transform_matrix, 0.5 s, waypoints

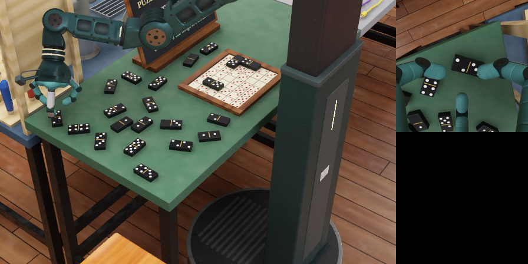R 464 414 56, 9 7 -99, 64 -77 0, 46, tips 0 -31 136, 27 16 136, -27 16 136. Base. Camera -736 1297 1168, 47 -60 -64, -79 -62 0
matrix: 0.767 0.636 0.085 0.464 0.632 -0.772 0.070 0.414 0.110 0.001 -0.994 0.056; gripper: 0.046; thumb: 0.000 -0.031 0.136; index: 0.027 0.016 0.136; middle: -0.027 0.016 0.136
base: 0.000 0.000 0.000

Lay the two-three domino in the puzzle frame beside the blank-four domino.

matrix: 0.767 0.636 0.084 0.467 0.632 -0.772 0.068 0.415 0.108 0.001 -0.994 0.008; middle: -0.027 0.015 0.137
